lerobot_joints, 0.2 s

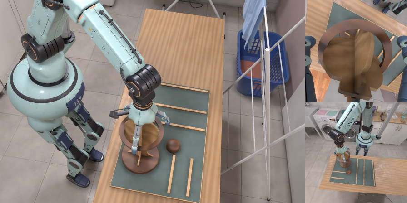R joints 20 18 95 3 61 -118, 465 -161 1090, 0 1 -100, -12 99 1, 142, tips 0 -88 143, 77 44 143, -77 45 142. Torso joints 301. Base. Camera 658 -655 1977, -18 56 -81, 93 37 5
{"j1.pos": 19.8, "j2.pos": 18.5, "j3.pos": 94.8, "j4.pos": 3.2, "j5.pos": 61.4, "j6.pos": -117.9, "grip.pos": 100, "thumb_x.pos": 0.0, "thumb_y.pos": -88.0, "thumb_z.pos": 143.1, "index_x.pos": 76.8, "index_y.pos": 44.1, "index_z.pos": 142.9, "middle_x.pos": -77.4, "middle_y.pos": 44.8, "middle_z.pos": 142.0, "t1.pos": 301.1, "forward.pos": 0.0, "left.pos": 0.0, "turn_left.pos": 0.0}

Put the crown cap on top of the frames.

{"j1.pos": 18.7, "j2.pos": 18.2, "j3.pos": 89.3, "j4.pos": 2.9, "j5.pos": 67.2, "j6.pos": -115.9, "grip.pos": 99, "thumb_x.pos": 0.0, "thumb_y.pos": -78.3, "thumb_z.pos": 146.2, "index_x.pos": 66.5, "index_y.pos": 38.4, "index_z.pos": 146.9, "middle_x.pos": -68.3, "middle_y.pos": 39.8, "middle_z.pos": 146.5, "t1.pos": 301.2, "forward.pos": 0.0, "left.pos": 0.0, "turn_left.pos": 0.0}
